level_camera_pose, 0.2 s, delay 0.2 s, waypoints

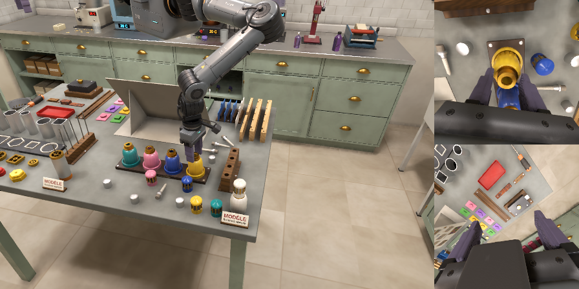R -856 258 1383, 0 100 0, -69 0 72, 94. L -84 651 827, 0 100 0, -48 0 -87, 45. Base. Camera 751, 0 59 81, 100 0 0
R286565596500600500431500572094 L479663457500600500452500413045 B500500500

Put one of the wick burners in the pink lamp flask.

L479659457500600500451500413045
